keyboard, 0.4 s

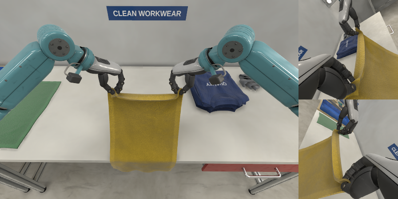R 108 341 373, 0 100 0, -80 0 60, 1, tips 16 41 122, 21 57 124, 5 57 123. L -123 341 375, 0 100 0, -82 0 -58, 2, tips 16 -39 123, 22 -56 125, 4 -57 125. Base. Head 0 46. Camera 1446, 0 72 70, 100 0 0

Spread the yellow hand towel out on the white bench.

R> f20 w37 i2 e3 x1 L> f20 w38 i2 q3 l1 x2
